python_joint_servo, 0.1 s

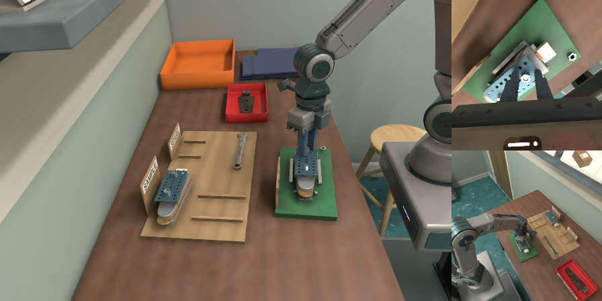R joints 38 9 51 126 -9 49 61, 419 60 81, 0 0 -100, -68 -73 0, 25. Torso joints 383. Base. Camera 525 823 617, 11 -81 -58, -99 -8 -7
arm.servo_j([0.657, 0.153, 0.883, 2.192, -0.156, 0.854, 1.069])
arm.gripper.move(0.025)
torso.move(0.383)
base.move(0.000, 0.000, 0.000)

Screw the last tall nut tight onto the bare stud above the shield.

arm.servo_j([0.661, 0.144, 0.885, 2.187, -0.146, 0.866, 1.058])
